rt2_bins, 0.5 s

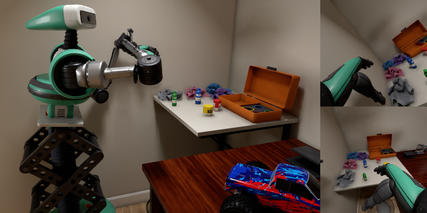R 448 63 262, 28 57 -77, 90 -44 0, 96, tips 15 -12 123, 21 106 124, 4 106 125, -13 107 122, -28 104 102. L 539 294 258, 56 0 -83, -83 0 -56, 96, tips 15 12 123, 21 -106 124, 4 -106 125, -13 -107 122, -28 -104 102. Base. Camera -11 -1306 498, 34 89 -31, 93 -36 1

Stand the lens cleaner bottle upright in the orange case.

0 128 128 128 128 128 128 0 128 128 128 128 128 128 128 128 128 128 128 128 128 128 128 128 128 128 128 128 128 0 128 128 128 128 128 128 128 128 128 128 128 128 128 128 128 139 127 128
